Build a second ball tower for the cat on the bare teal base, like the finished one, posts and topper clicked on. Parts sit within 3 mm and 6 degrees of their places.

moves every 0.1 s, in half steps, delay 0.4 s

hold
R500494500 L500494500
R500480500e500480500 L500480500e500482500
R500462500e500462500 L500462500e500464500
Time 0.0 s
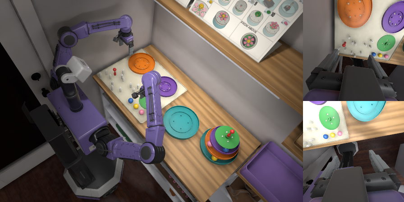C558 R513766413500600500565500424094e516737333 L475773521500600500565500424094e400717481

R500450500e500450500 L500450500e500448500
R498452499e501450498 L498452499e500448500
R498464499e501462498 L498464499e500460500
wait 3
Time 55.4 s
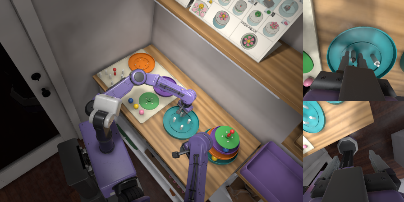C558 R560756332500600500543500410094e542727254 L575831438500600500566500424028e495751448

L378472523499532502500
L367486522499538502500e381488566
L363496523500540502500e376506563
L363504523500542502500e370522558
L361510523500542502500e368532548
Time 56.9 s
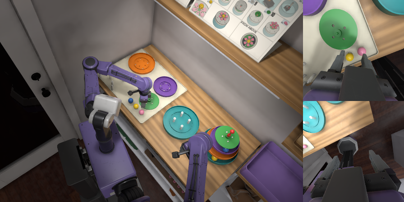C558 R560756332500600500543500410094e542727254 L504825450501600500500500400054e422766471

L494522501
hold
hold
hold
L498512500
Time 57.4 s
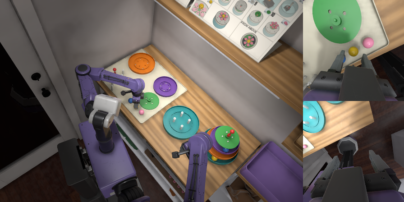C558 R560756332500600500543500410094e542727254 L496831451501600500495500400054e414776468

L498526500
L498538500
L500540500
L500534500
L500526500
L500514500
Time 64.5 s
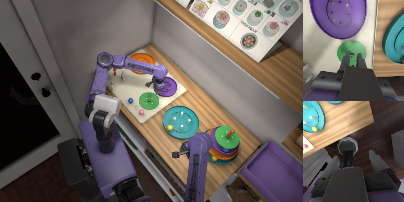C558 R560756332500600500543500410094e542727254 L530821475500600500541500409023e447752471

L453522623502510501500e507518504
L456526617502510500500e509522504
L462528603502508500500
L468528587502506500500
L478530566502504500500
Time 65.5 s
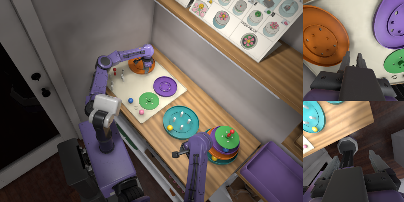C558 R560756332500600500543500410094e542727254 L510830524500600499526499403023e446760473

hold
hold
hold
L500512500
L501526498
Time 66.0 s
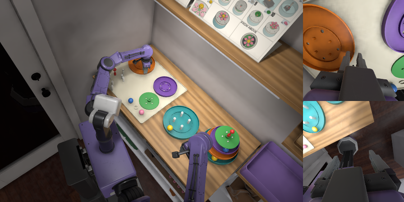C558 R560756332500600500543500410094e542727254 L509836528500600500526500403023e448762473

L501532498
L500528500
L500518500
hold
hold
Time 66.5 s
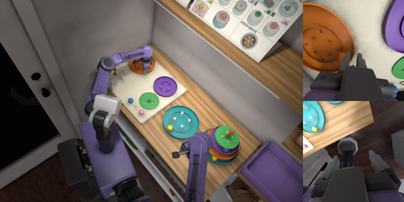C558 R560756332500600500543500410094e542727254 L509838528500600500526500403023e448763473

L500500500500502500477
hold
hold
hold
hold
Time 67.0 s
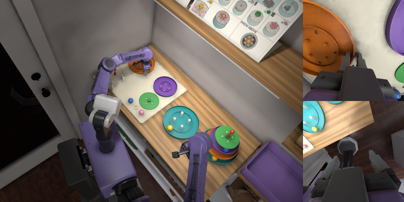C558 R560756332500600500543500410094e542727254 L509842528500600500526500403023e449764473

hold
L500490500
L500478498
L504458493
L510444481
L523434453502502501500e477480500
L536432425502504501500
L549438401500508500500
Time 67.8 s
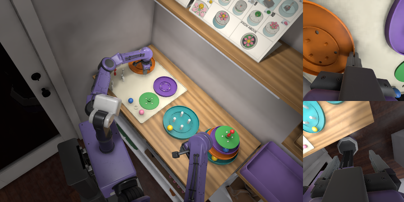C558 R560756332500600500543500410094e542727254 L509841528500600499525499403003e449764473

L556446387500508500500
L559456377500510500500
L561462375500510500500e511476495
L561468375500510500500e521478495
L562472373500510500500e533478494
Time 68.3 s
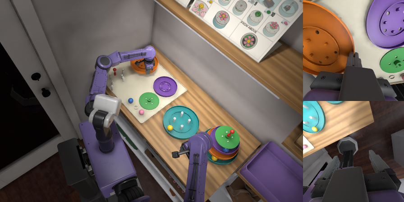C558 R560756332500600500543500410094e542727254 L516827514500600500523500403003e444758473

L562476373500510500500
L562476373500510500500
L562478373500510500500
L562480373502510500500e563468480
L562484371502512500500e568474476
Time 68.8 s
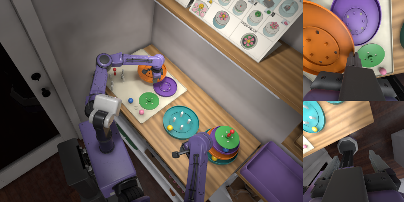C558 R560756332500600500543500410094e542727254 L528820490500600500517500401003e447754472

L562486373502512500500
L562488373500510500500
L562490373500510498500
L562492373500510500500e581480453
L562494373501510498500e584486448
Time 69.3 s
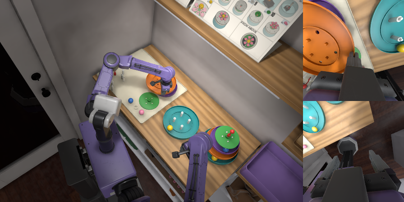C558 R560756332500600500543500410094e543727254 L542816462500600500509500400003e459747468

L563496375502508500500e586492441
L561500375501508498500e586492433
L560504377500508500500e581500430
L557508384500508498500e575504429
L549512401e566510434
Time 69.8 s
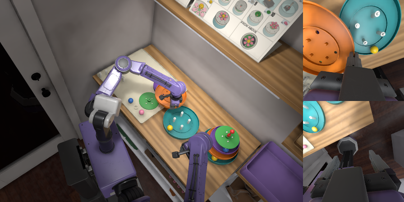C558 R560756332500600500543500410094e542727254 L556814434500600500501500400003e477741458

L541516417501504498500e552512443
L529522443
L519524462
L510528481
L504526493
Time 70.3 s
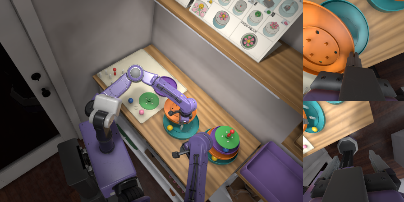C558 R560756332500600500543500410094e542727254 L568815408500600499496499400003e495742444

L502520500
L500512500
hold
hold
hold
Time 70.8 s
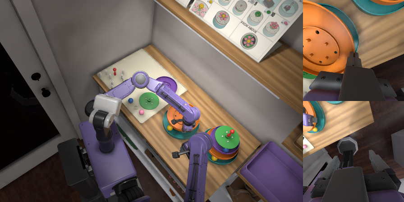C558 R560756332500600500543500410094e542727254 L573821399500600499495499400003e501745437

hold
L498502500504502501500
L498506499506502500500
L498508499
L498510499506500499500
L498510500
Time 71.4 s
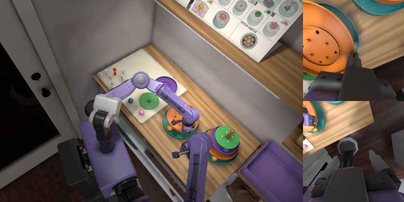C558 R560756332500600500543500410094e543727254 L573823399500600499495499400003e501745437

L498512500
L500510500
L500512500
L500510500
L500508500
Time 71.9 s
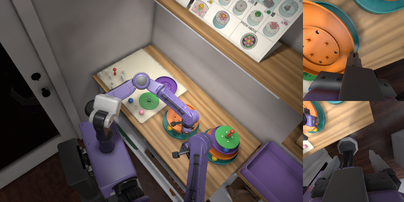C558 R560756332500600500543500410094e542727254 L572825399500600503494503400003e502746436

hold
hold
hold
L498500500500500500512
hold
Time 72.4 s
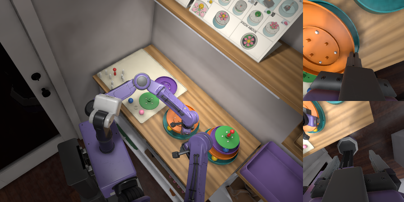C558 R560756332500600500543500410094e543727254 L572828399501600502494503400003e502747436

hold
hold
L500490500
L500472500
L497456503e489484507
L490450511500498500500
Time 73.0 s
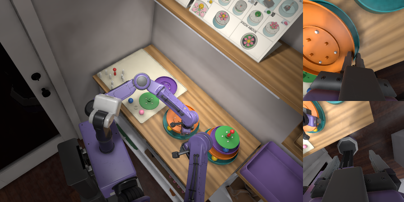C558 R560756332500600500543500410094e543727254 L572828399501600502494502400015e502747436

L473454530498492500500
L450460554498480500500
L427468578500468500516e426460564
L414474592500460500500e409464573
L407482598500456500500e403472572
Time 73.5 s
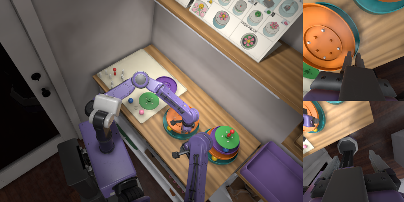C558 R560756332500600500543500410094e543727254 L571821400501600503495503400015e501744437

L407486596498454500500e399478565
L410492593499452502500e399484557
L414494590500452502500e401490548
L417496587500452502500e404498543
L421498586500452500500
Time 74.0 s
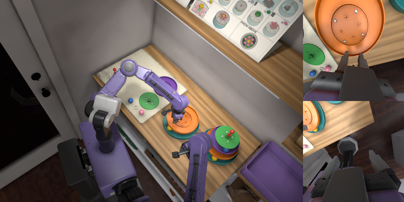C558 R560756332500600500543500410094e543727254 L555814417501600502520502402031e485736450

L420500584500452500500
L422500582500452502500
L423500579500452502500e407522526
L425502579500450502500e409532523
L426504581500450500500
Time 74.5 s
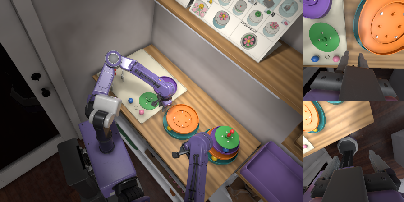C558 R560756332500600500543500410094e543727254 L537813437501600501553501416031e462735461

L424504581500452500500
L424504581500452502500e407568517
L423506579500452502500e414600518
L425508579500452502500e419630514
L424510581500452502500e425638505
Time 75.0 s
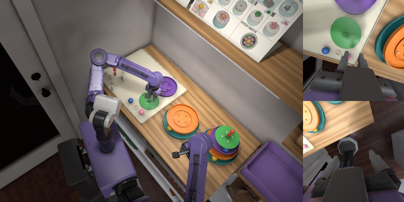C558 R560756332500600500543500410094e542727254 L520813454501600501580500441031e441740467

L422512584500452502500e433634490
L417512587500450502500e441614480
L416512590500452502500e446596473
L410514593500450502500e455576470
L409518596500452502500
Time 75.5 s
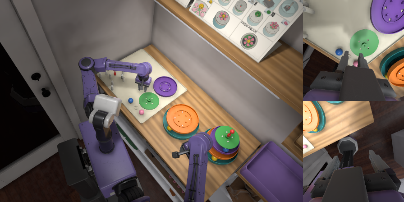C558 R560756332500600500543500410094e543727254 L504814471500600500596500472031e422762470

L409522598500452502500
L414526592500458502500
L422528582500464502500
L436530566500472502500e487530483
L451532550500480502500
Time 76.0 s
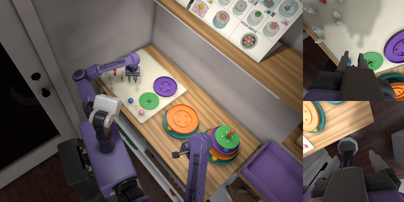C558 R560756332500600500543500410094e542727254 L486817491501600500600499508031e410784465

L469532533502488501500
L484532519
L494526508
hold
L500506500500500500500
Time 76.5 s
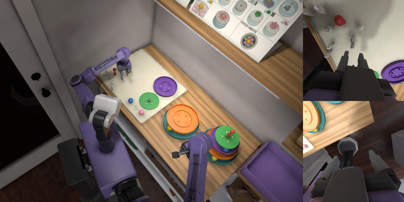C558 R560756332500600500543500410094e542727254 L471825507500600499595500532031e405793460

hold
hold
hold
L500516500
L500534500
L498550499
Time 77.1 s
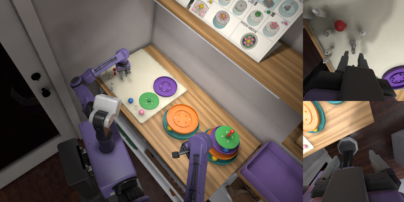C558 R560756332500600500543500410094e542727254 L470828508500600500595500532031e405794459

L500554500
L500546500
L500536500
L500520498
hold
hold
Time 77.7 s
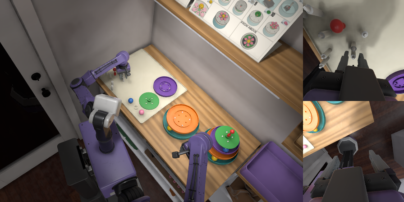C558 R560756332500600500543500410094e542727254 L470835508500600500595500532031e405797457

L500500500500500500469
hold
hold
hold
hold
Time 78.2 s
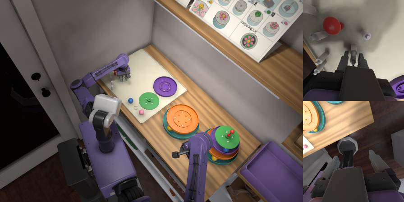C558 R560756332500600500543500410094e542727254 L470840508500600500595500532031e405799456

hold
L500490500
L500478500
L505460495500502500500
L515448488500504500500e503476514
L539440467500510500500e509466520
L563438449500516500500e518456529
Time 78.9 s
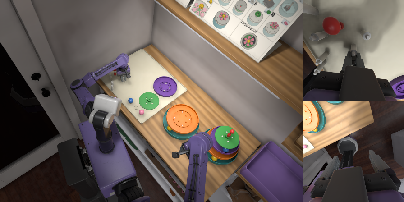C558 R560756332500600500543500410094e542727254 L470840508500600500595500532015e405799457

L585444431500524500500e525442535
L598454421498528500500e533432539
L602462416498530500500e543424541
L606468413498532499500
L606470413500534498500
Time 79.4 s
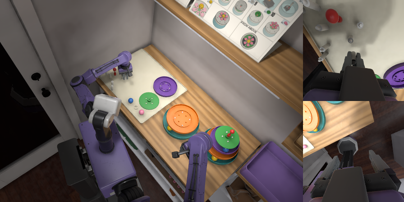C558 R560756332500600500543500410094e542727254 L475829504500600501596500527015e406793460

L608474413500536498500
L608478413500538498500e591368518
L610480412500538498500e601382507
L612482412500538498500e607402497
L612484412498540499500e615420489
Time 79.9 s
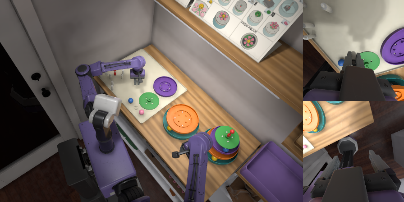C558 R560756332500600500543500410094e543727254 L498820486499600500600501505015e416774469

L610486412498540499500e617438482
L612488412497540497500e618452476
L612490412499538496500e616464470
L611492410499538496500e617474464
L611492410500538498500e617486458
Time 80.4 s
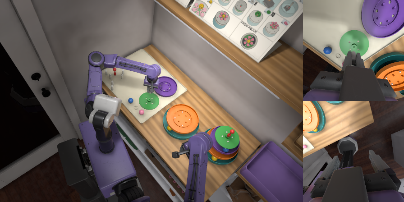C558 R560756332500600500543500410094e543727254 L521816467499600501597502477015e439748470

L611494410500536498500e615492450
L612496412500534498500e614502444
L610498412500532498500e608510439
L606500415500530498500e603518434
L601504418499528496500e594524433
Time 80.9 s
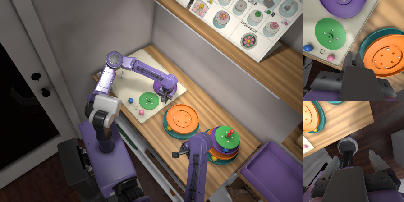C558 R560756332500600500543500410094e542727254 L545814447499600500586501450015e465740463

L587508430499522496500e579526437
L574510442500518498500e564528442
L554512459
L537516474500506498500
L519520487
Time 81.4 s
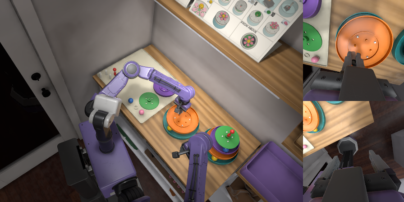C558 R560756332500600500543500410094e543727254 L568814428499600500572501430015e489742449

L509522496
L502520500
hold
L500506500
hold
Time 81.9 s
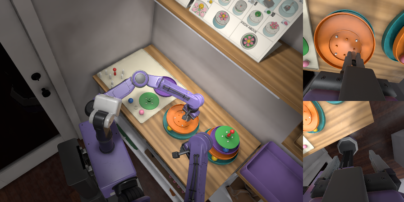C558 R560756332500600500543500410094e543727254 L579817419499600500566500425015e500747440

hold
hold
L500506500
L500514500
L500520500
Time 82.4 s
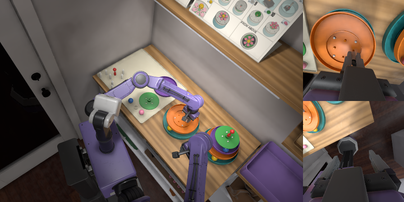C558 R560756332500600500543500410094e543727254 L580820419500600500566500425015e500748440

L500520500
L500518500
L498518500
L500520500
L500520500
L500526500
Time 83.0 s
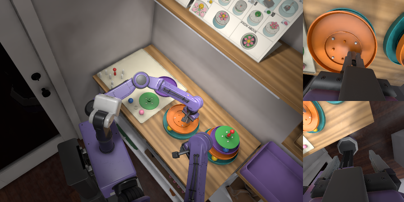C558 R560756332500600500543500410094e543727254 L580823419500600500566500425015e501749440

L500530500
L500532500
hold
hold
L500516500e499510504
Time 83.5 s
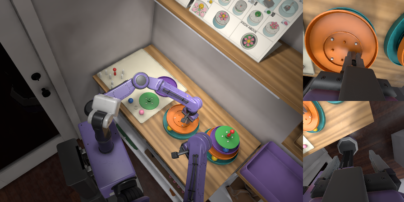C558 R559756332500600500543500410094e543727254 L580825419501600500566499425015e501750440

L500502500500500502513e497504505
L500500500e497502505
Le499500502
hold
L498492499
L500478500
L500460502
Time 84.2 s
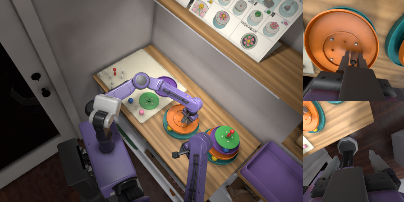C558 R560756332500600500543500410094e542728254 L580825419500600500566500425028e501751440

L499444502
L491438504
L472440513
L449448527
L420458543498498500500e425464562
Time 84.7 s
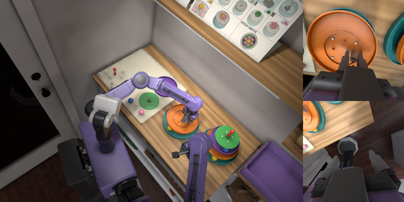C558 R560756332500600500543500410094e542727254 L580821419500600500566500425028e500748440

L398468555498496500503e406468576
L384478563498494500500e394476579
L380486564500494502500e388484572
L380494564500494502500
L380498562
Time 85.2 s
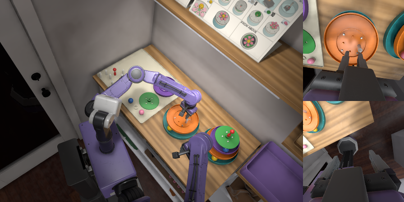C558 R560756332500600500543500410094e542727254 L572810423500600500566500425028e492741445

L380502564500494502500
L378504564500494502500e376528546
L378506564500494502500e372542541
L380508564500494502500e371558535
L380510564500494502500e370572525
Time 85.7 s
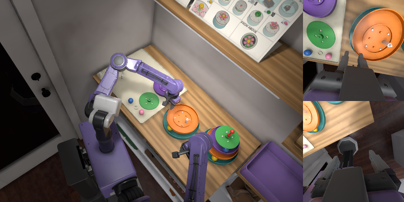C558 R560756332500600500543500410094e543727254 L547806436501600500569499428031e467737461

L380512564500492502500e374594516
L380514562
L381518561499494504500
L381520561501494504500
L382522563501494504500
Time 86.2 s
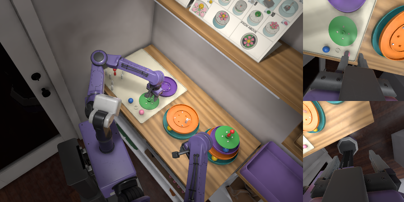C558 R560756332500600500543500410094e543727254 L521807450501600500572499431031e439747470

L382522563500494502500e415634443
L382524563500494502500e415592433
L380526564501492504500e414554429
L380528564e415530427
L383530561501494504500e423518427
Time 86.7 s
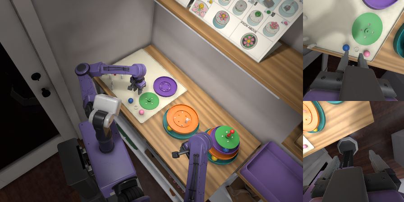C558 R560756332500600500543500410094e543727254 L495811464501600500575499434031e413778467

L389534559e433510431
L402534552500496502500e447510437
L416536544501496504500e460510448
L436534533e474508461
L455534524e484512471
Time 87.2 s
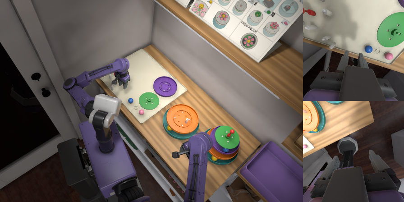C558 R560756332500600500543500410094e543727254 L467817478501600499578499438031e393793449

L475532515e493516481
L489530507e498520486
Le500514492
L500510500
hold
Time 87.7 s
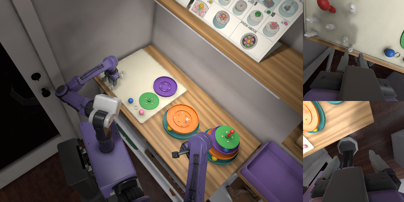C558 R560756332500600500543500410094e543727254 L452824486500600499580500439031e387795441

hold
hold
L500516500
L500534502e498512490
L500550502e497514486
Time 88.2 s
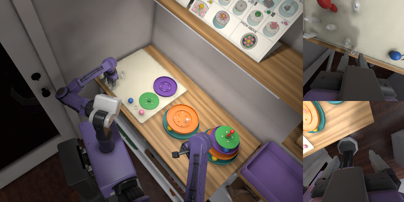C558 R560756332500600500543500410094e543727254 L451828487500600500580500439031e387797439

L500554500e498516486
L498546500e500520484
L500534500e501520487
L500520500e502512493
Le499506496
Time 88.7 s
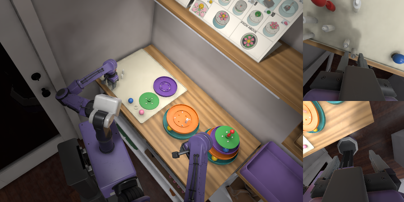C558 R560756332500600500543500410094e543727254 L451834487500600500580500439031e387799438

hold
L500500500500500500469
hold
hold
hold
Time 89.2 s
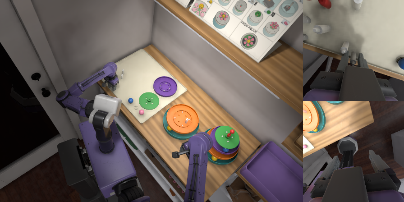C558 R560756332500600500543500410094e543727254 L451840487500600500580500439031e387802436

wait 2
L500490500
L500478500
L507460496
L518448491
L545440480
L573440469500502500500
